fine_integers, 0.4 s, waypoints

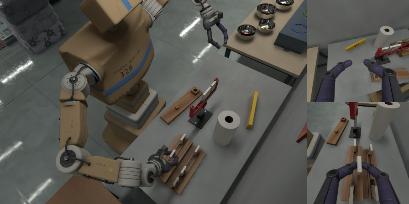R 451 -257 812, 6 70 -71, 100 -9 0, 2, tips 0 -7 145, 0 12 146. L 421 296 982, 66 -25 -71, -35 -94 0, 28, tips 0 23 146, 0 -22 146. Base. Camera 625 -515 1706, -36 42 -83, 84 53 -10
45084,-25661,81250,-18488,-16908,-7656,221,0,-731,14458,0,1150,14586,42115,29645,98182,27405,-4899,11335,2817,0,2263,14606,0,-2215,14649,0,0,0

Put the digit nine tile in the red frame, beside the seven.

49913,-13770,90040,-19018,-16766,-7804,0,0,2171,12556,0,-3214,11239,42134,29697,98145,27391,-4891,11327,2835,0,2262,14610,0,-2227,14656,0,0,-1
